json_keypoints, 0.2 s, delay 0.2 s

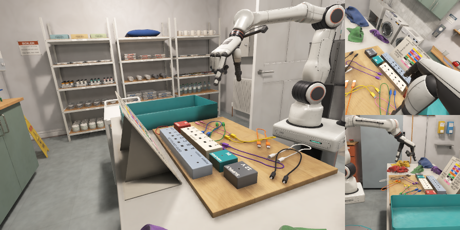R 512 -165 282, 0 0 -100, 100 0 0, 97, tips 21 -16 175, 22 143 178, 9 62 112, -15 57 99, -30 53 97. Base. Camera 1209 407 388, -53 -80 -29, -82 57 -6
{"arm": {"points": [512.4, -164.8, 401.7, 453.9, -164.8, 281.7, 571.0, -165.0, 281.7], "thumb": [21.4, -15.7, 175.2], "index": [21.8, 143.3, 177.9], "middle": [8.6, 62.0, 112.4], "ring": [-14.7, 57.0, 98.5], "little": [-30.4, 53.0, 97.3]}, "base": [0.0, 0.0, 0.000]}

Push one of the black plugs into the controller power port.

{"arm": {"points": [514.6, -156.8, 399.5, 465.3, -153.8, 277.6, 573.0, -155.3, 281.6], "thumb": [21.4, -7.2, 176.2], "index": [21.7, 136.3, 177.9], "middle": [8.6, 61.7, 106.0], "ring": [-14.5, 57.0, 93.8], "little": [-30.0, 55.4, 85.3]}}
